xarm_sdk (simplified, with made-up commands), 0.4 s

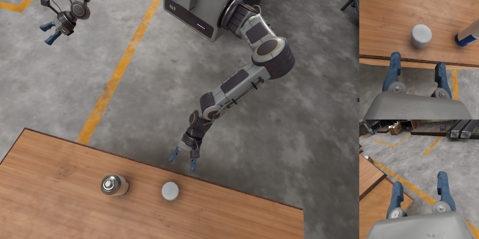R 522 -401 167, 88 -33 -34, -35 -94 0, 72. L 535 372 95, 70 22 -68, 31 -95 0, 72. Base. Camera 658 393 742, -35 -20 -91, -65 76 9
right.set_servo_cartesian([522.3, -400.5, 166.8, 179.7, -70.1, -20.0])
right.set_gripper_position(850)
left.set_servo_cartesian([534.6, 372.4, 95.5, 179.8, -47.3, 18.1])
left.set_gripper_position(850)
base.move(0.0, 0.0, 0.0)

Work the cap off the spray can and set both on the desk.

right.set_servo_cartesian([522.4, -400.5, 166.7, 179.6, -70.1, -20.0])
left.set_servo_cartesian([531.2, 370.6, 99.7, 179.8, -47.1, 18.2])
